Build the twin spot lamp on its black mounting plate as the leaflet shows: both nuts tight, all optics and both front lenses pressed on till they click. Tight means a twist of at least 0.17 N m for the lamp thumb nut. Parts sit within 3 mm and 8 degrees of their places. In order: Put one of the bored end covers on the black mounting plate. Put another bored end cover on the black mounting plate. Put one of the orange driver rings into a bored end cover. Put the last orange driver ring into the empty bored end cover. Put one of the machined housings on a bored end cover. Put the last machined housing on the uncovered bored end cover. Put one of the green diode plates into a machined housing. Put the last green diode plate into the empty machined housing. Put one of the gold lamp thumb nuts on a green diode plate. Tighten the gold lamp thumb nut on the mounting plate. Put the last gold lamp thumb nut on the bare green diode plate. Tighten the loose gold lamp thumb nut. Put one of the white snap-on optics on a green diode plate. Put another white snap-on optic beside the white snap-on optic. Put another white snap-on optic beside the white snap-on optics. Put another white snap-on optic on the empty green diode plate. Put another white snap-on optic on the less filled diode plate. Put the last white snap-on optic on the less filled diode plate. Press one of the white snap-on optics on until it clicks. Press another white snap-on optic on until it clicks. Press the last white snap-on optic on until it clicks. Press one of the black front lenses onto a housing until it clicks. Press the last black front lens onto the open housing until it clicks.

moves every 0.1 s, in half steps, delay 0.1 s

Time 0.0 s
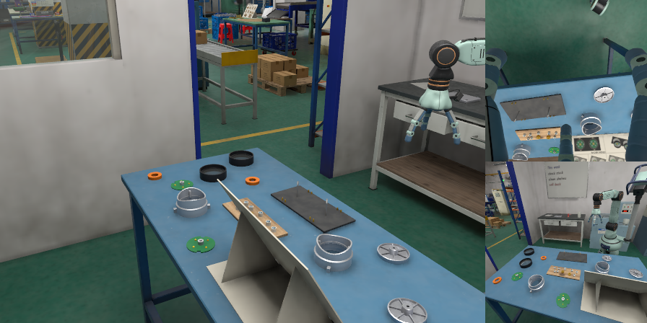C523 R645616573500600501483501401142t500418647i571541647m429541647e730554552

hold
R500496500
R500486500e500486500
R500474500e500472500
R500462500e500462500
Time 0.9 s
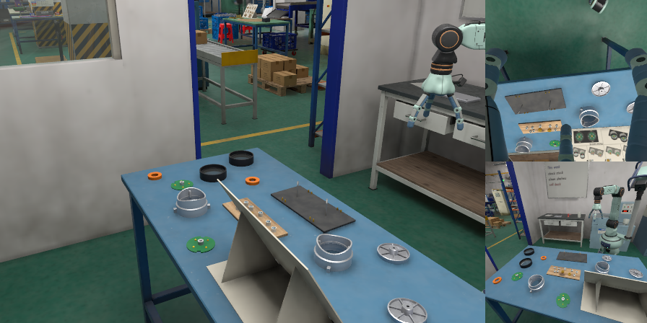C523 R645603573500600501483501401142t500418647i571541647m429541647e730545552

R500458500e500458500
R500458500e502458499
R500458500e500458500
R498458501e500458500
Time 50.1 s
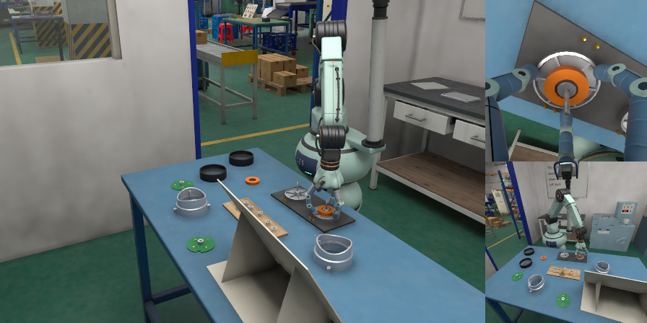C523 R566678563500600500453500588075t500454646i540523646m460523646e571547617

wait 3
R500498500
R500494500
R500490500
R500486500
R493474504
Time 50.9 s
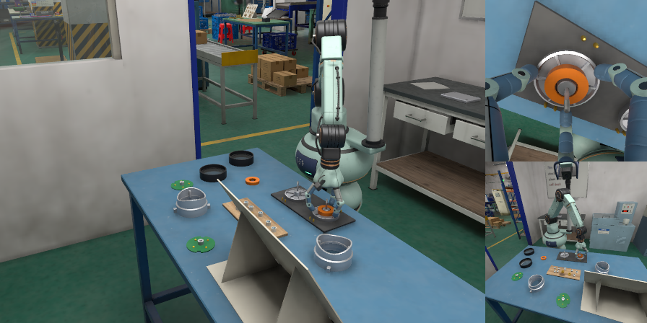C523 R566677563500600500453500588075t500454646i540523646m460523646e571546618

R480458509
R458454519
R430460527
R406472533
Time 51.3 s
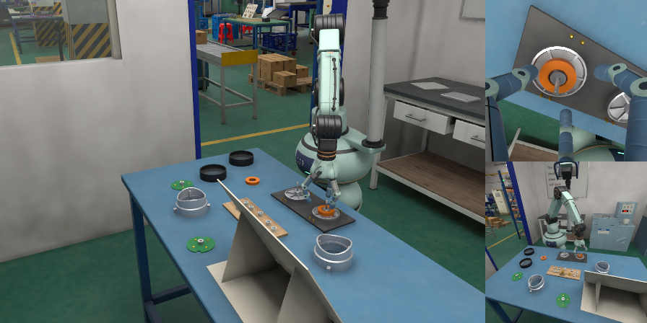C523 R562669565500600500453500588075t500454646i540523646m460523646e570541623

R397488536
R392498537
R392502537
R396500544
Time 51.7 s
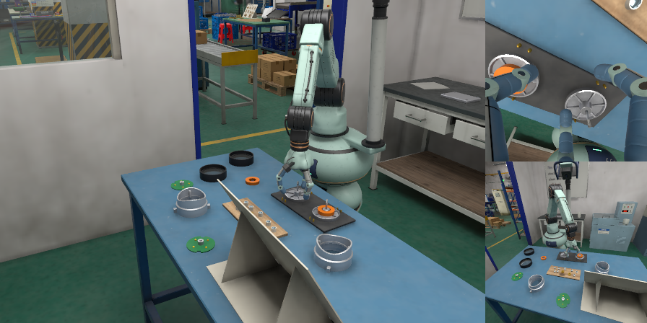C523 R540665573500600500453500588075t500454646i540523646m460523646e560539630

R403500556
R420500574
R444500593
R465500606
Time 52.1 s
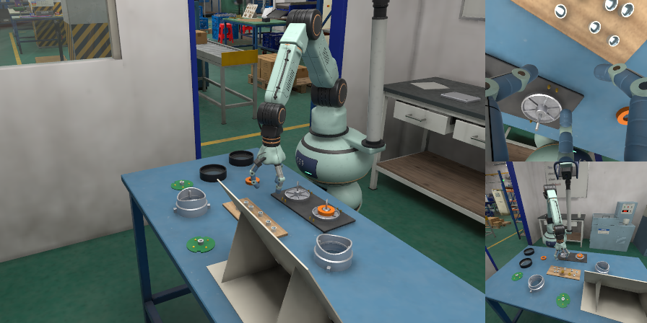C523 R519665586500600500453500588075t500454646i540523646m460523646e550539636

R477504611
R480508612
R479514610
R476518602
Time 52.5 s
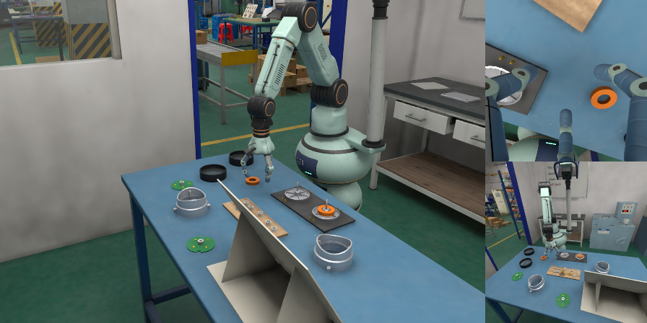C523 R512667612500600500453500588075t500454646i540523646m460523646e547532650

R477520586
R479518569
R483514555
R489510538
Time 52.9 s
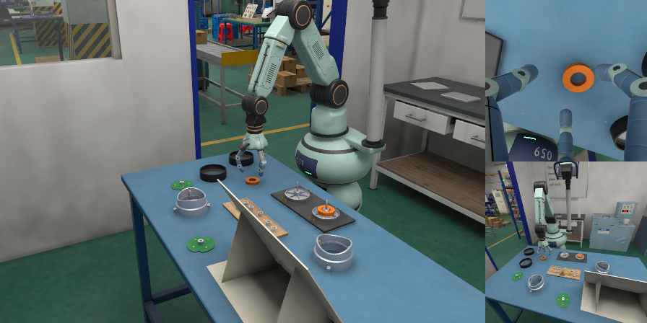C523 R508670629500600500453500588075t500454646i540523646m460523646e544532655

R495504516
hold
hold
hold
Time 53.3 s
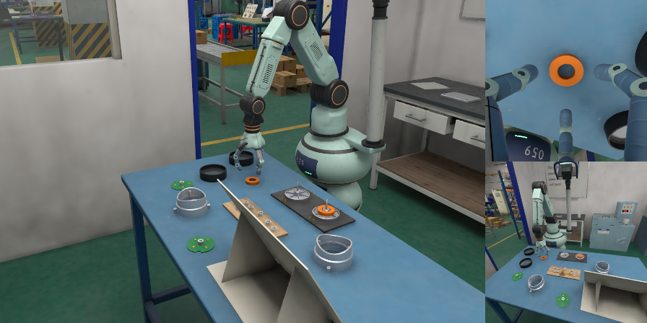C523 R506671634500600500453500588075t500454646i540523646m460523646e542532657

R500520500t500502500i497499500m503498500
R500540500t500507500i491495499m509495499
R500546500t500503500i496498500m504498500
R500542500t500500501i501501500m499501500
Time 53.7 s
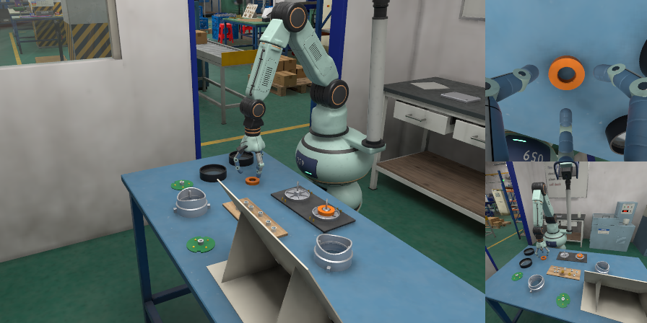C523 R506676634500600500453500588070t500456646i537521646m463521646e539535655

R500532500i504502501
R500522500t500498500
R500512500
hold
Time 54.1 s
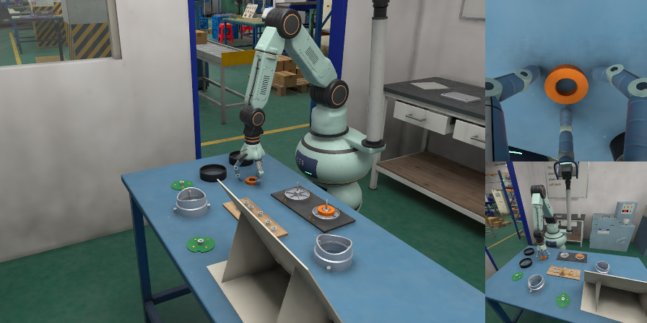C523 R506683634500600500453500588071t500456647i538522647m462522646e534540652

hold
R501500502t500505500i495498500m504498500
hold
Rt500505500i495498500
Rt500505500i496497500m504498500
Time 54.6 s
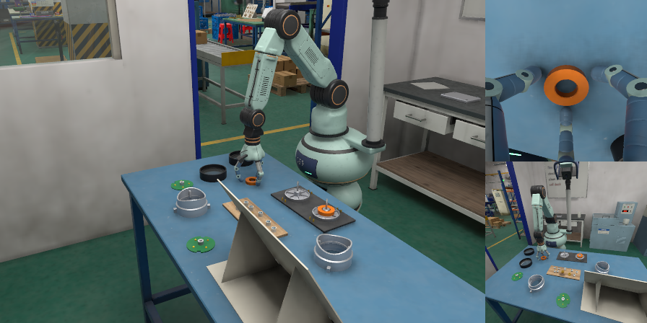C523 R506684634500600500453500588066t500459647i535521647m464521646e534540652

Rt500505500i496497500m504498500
Rt500505500i496497500m504498500
Rt500505500i495497500m504498500
Rt500505500i495497500m504498500
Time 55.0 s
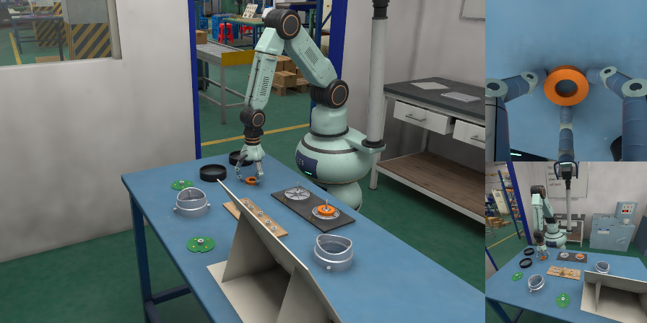C523 R506684634500600500453500588055t500465646i531518647m468519646e534540652

Rt500501500i499499500m500499500
Rt500505498i493496497m506496498
Rt500510497i487492495m513492496
Rt500514496i482490493m518490494
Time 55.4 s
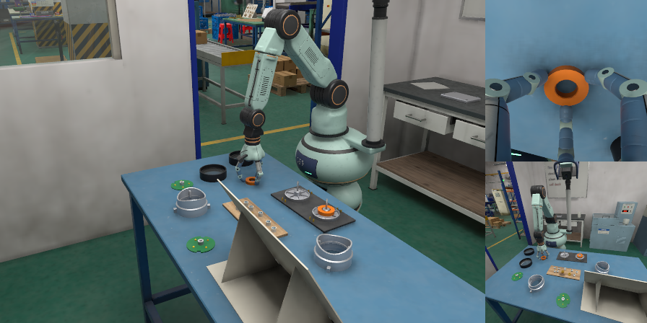C523 R506684634500600500453500588051t500467646i528516646m470517646e534540652

R500498500t500513496i484490494
R500488500
R500476500
R505456497
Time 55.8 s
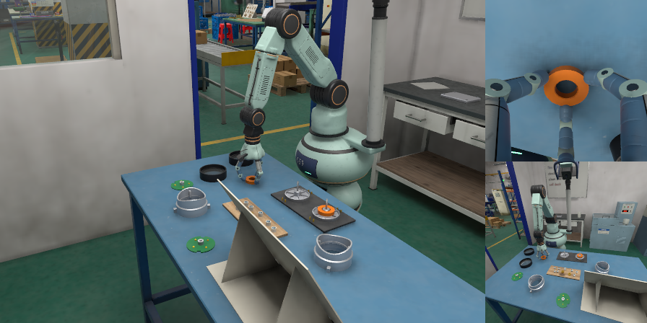C523 R506682634500600500453500588049t500468646i528516646m471517646e535539652

R510440492
R524426485
R539422476
R560444464
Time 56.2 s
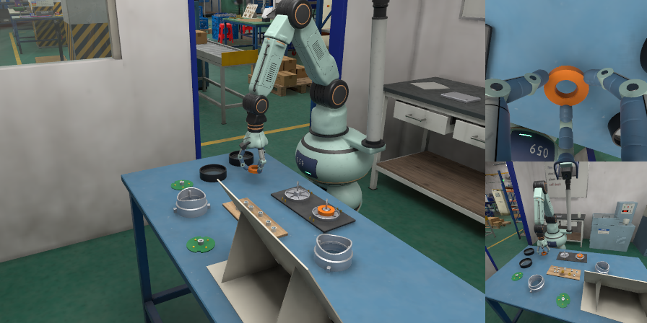C523 R511666631499600500453500588049t500468646i528516646m471517646e548529658

R579470452
R586488445
R590496443
R591502445
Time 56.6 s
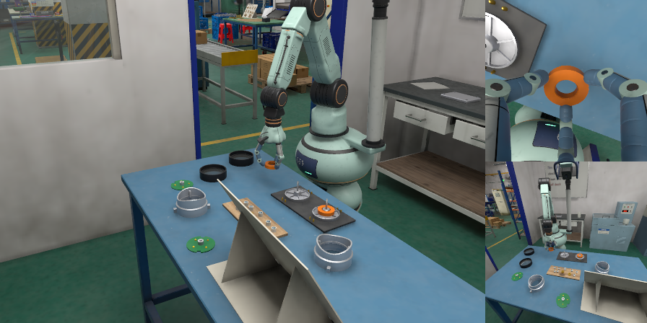C523 R527661621499600501453499588049t500468646i528516646m471517646e557525657

R587502447
R577500453
R566500459
R552502467
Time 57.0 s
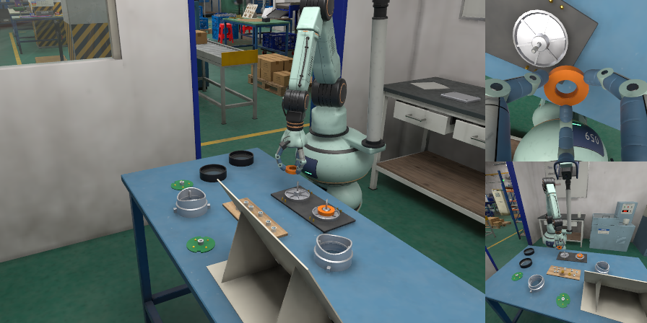C523 R545661610499600501453499588049t500468646i528516646m471517646e564525653

R539502476
R520502487
R507500496
hold
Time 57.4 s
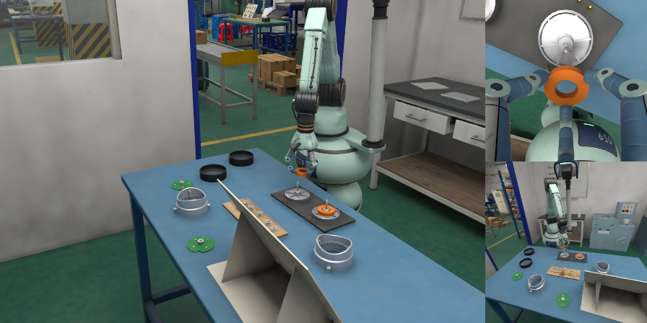C523 R552662606499600500453499588049t500468646i528516646m471517646e567525650

R500500500
R499500498
R493500488
R487500480
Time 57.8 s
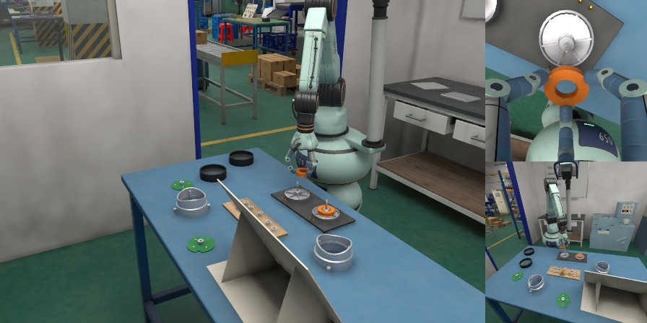C523 R552662605500600500453500588049t500468646i528516646m471517646e567525650

R482502471
R480504468
R483504473
R487504480
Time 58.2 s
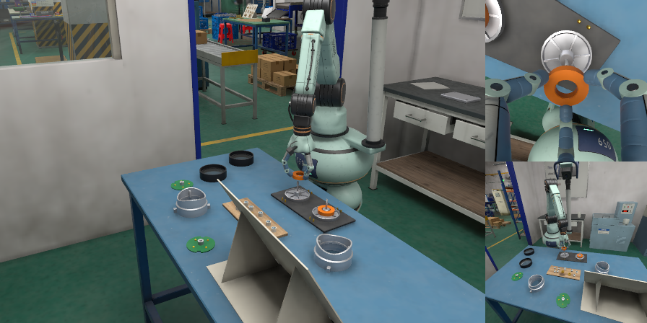C523 R548662599500600500453500588049t500468646i528516646m471517646e565527646

R493508488
R496512493
R498524496
R500536500
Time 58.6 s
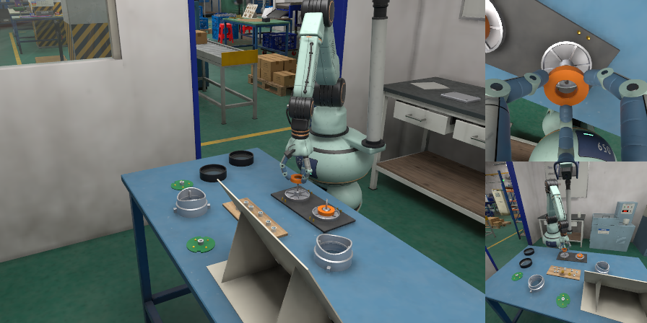C523 R546664597500600500453500588049t500468646i528516646m471517646e563529643

R500542500
R500540500
R500530500
R500520500
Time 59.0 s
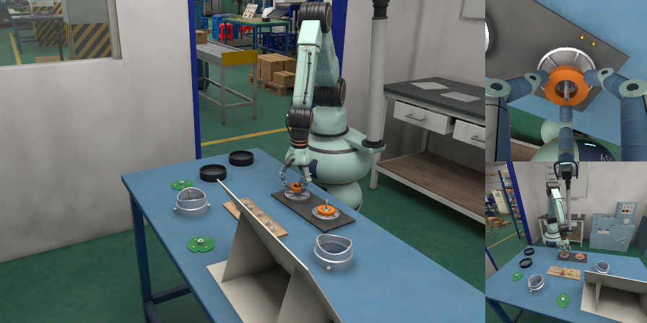C523 R546673597500600500453500588049t500468646i528516646m471517646e561534637

R500514500
R500512500
R500512500
R500510500
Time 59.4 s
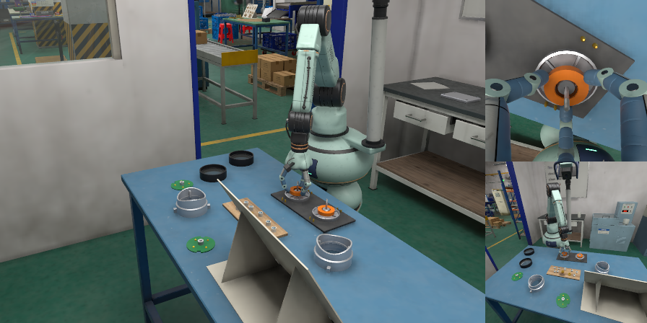C523 R546676597500600500453500588049t500468646i528516646m471517646e560536634

R500506500
hold
hold
Rt500510497i489492496m513494496
Rt500503499i496497499m504498499
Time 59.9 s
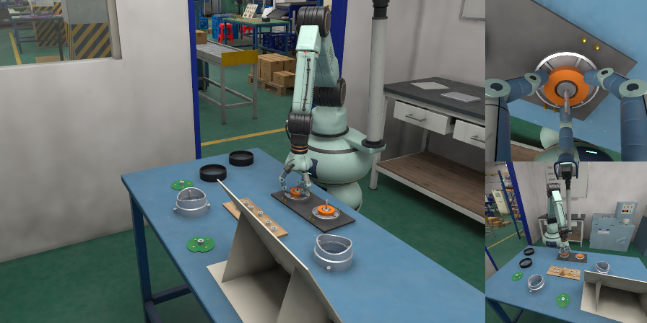C523 R546678597500600500453500588049t500468646i528516646m471517646e559537633

Rt500499500i501501500m499500500
Rt500497500i502502500m497501500
R500500500t500495500i504503500m496502500
Rt500482500i515509500m485509500
Rt500472500i524514500m476514500
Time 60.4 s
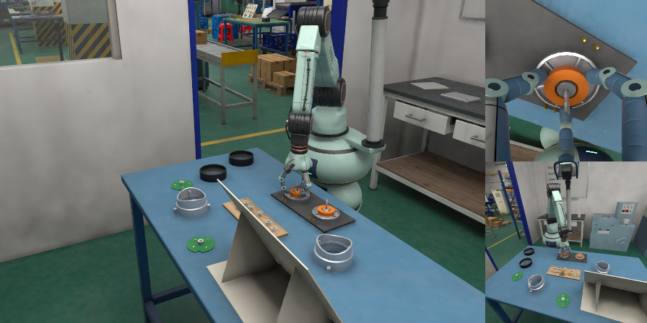C523 R546678597500600500453500588055t500465646i530518647m468518646e559537633

Rt500473500i524513500m478513500
Rt500484500
hold
hold
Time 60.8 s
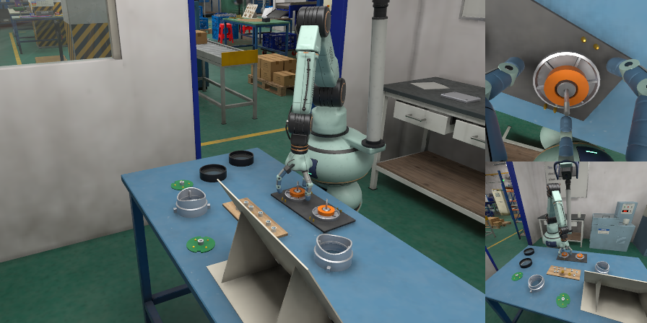C523 R546678597500600500453500588111t500436647i555531647m445532647e559537633

hold
hold
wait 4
R500496500
R500492500
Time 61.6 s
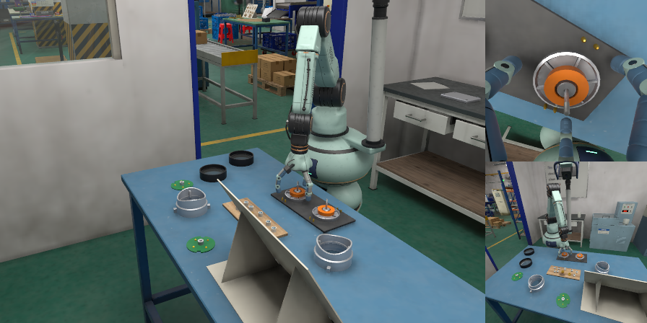C523 R546677597500600500453500588114t500435647i557532647m444533647e559536634

R500488500
R500484500
R492468498500502500500
R479452495500504500500
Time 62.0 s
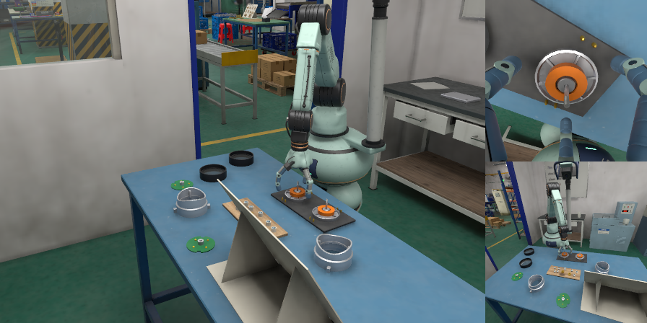C523 R546674597500600500453500588114t500435647i557532647m444533647e560535635

R458438491500506500500
R437436485500508500500
R414458481502508499500
R398482476502508499500
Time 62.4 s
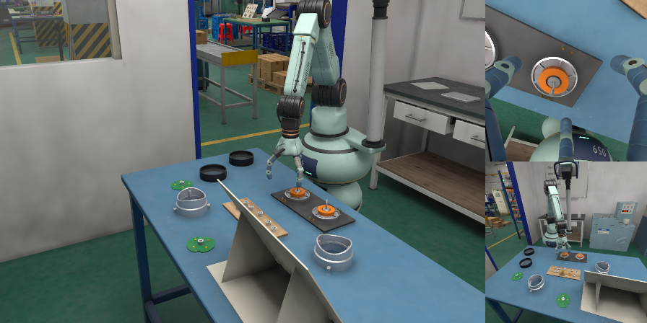C523 R535661594500600500457500590114t500435647i557532647m444533647e560530643

R390496474500508500500
R390500474498508501500
R391500476499508503500
R391500476501508502500
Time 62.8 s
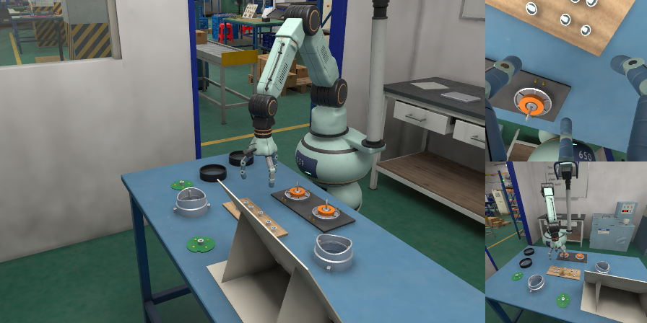C523 R512660589501600500463500593114t500435647i557532647m444533647e550536640

R390500474501508502500
R391502476498508501500
R391502476498510501500
R391500476499510503500
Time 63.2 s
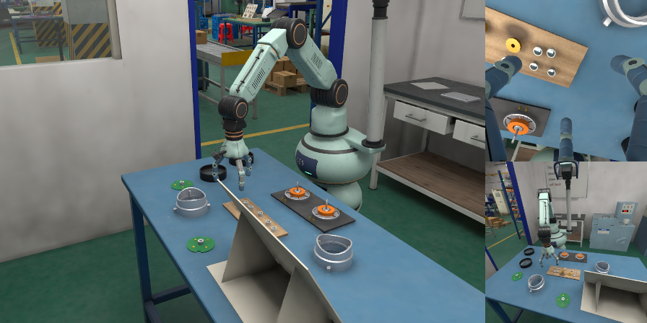C523 R487660584501600500469500595114t500435647i557532647m444533647e538546636

R392500475499508503500
R397502475499506503500
R406502479501506502500
R417500482500506500500
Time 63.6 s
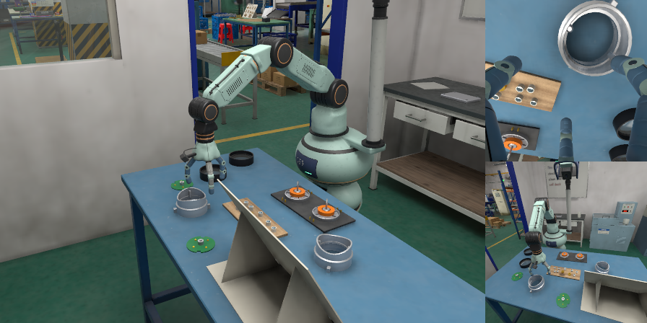C523 R465660579501600500475500597114t500435647i557532647m444533647e526561632

R434500484498506501500
R452502488
R473500492499502503500
hold
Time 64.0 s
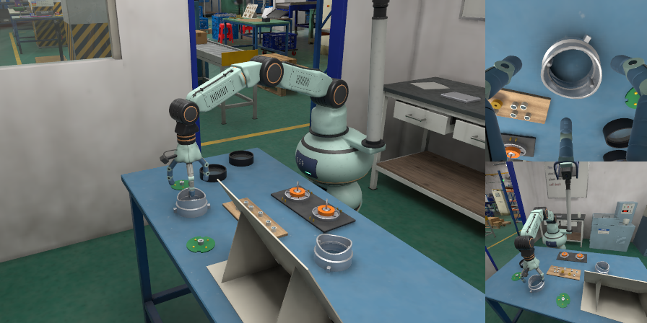C523 R452660577501600500478500598114t500435647i557532647m444533647e518577630

hold
hold
R504522511500504500500
R510542522500506500500
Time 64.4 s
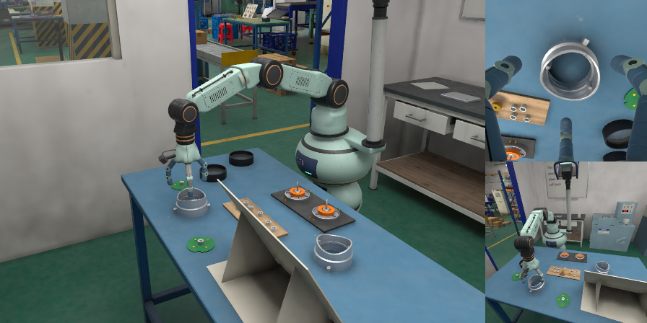C523 R452661576500600500479500598114t500435647i557532647m444533647e518579630

R508550518500504500500
R502550508
R501544502
R500530500
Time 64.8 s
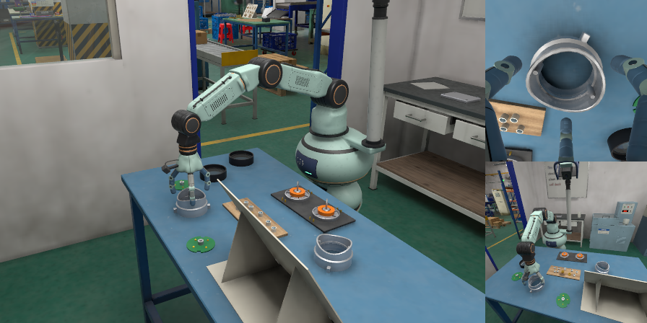C523 R453672580500600500481500598114t500435647i557532647m444533647e517579630

R500518500
R500506500
hold
hold
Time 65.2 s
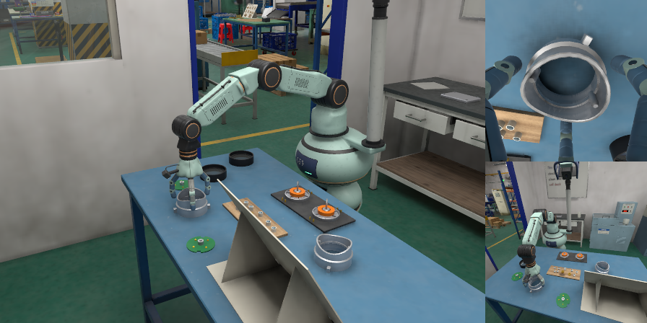C523 R453675580500600500481500598114t500435647i557532647m444533647e517581630

Rt500506500i496498500m505497500
hold
Ri496498500
Ri496498500m505497500
Ri496498500m505497500
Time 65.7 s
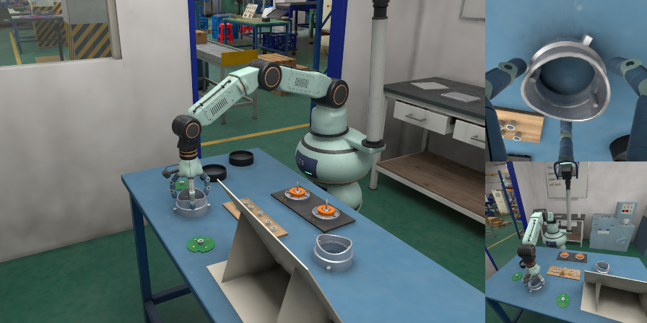C523 R453675580500600500481500598105t500440647i553531647m448530646e517581630

Ri496498500
Rt500502500i496498500m505497500
Rt500503500i496498500m501500500
Rt500504500i496498500m500500501
Rt500504500i499500500m499500500
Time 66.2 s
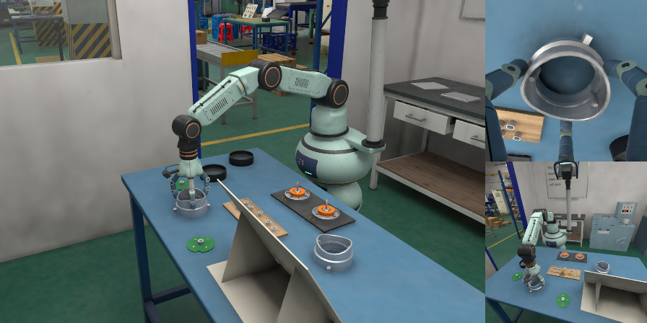C523 R453675580500600500481500598097t500443647i548528647m451528647e517581630

hold
Rt500503500i493496500m507496500
Rt500512499i481489498m519489498
Rt500522497i471482494m529483495
R500498500t500524497i469482493m530483494
R500488500
R503474501
R511448503500498500500
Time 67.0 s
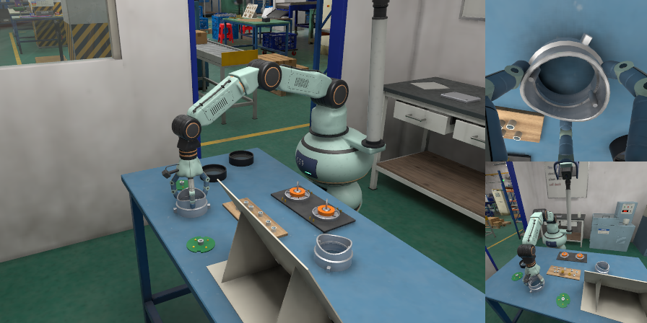C523 R453673580500600500481500598092t500445647i546526647m453527647e517579630

R523428505500496500500
R543416513500492500500
R568418520500490500500
R593440528500492500500
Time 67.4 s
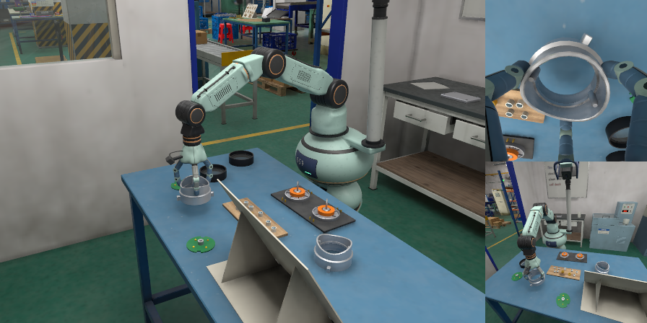C523 R458661581500600500478500598092t500445647i546526646m453527647e521567633

R610470533500492500500
R615490535502490499500
R615496535502490499500
R616498536501492497500
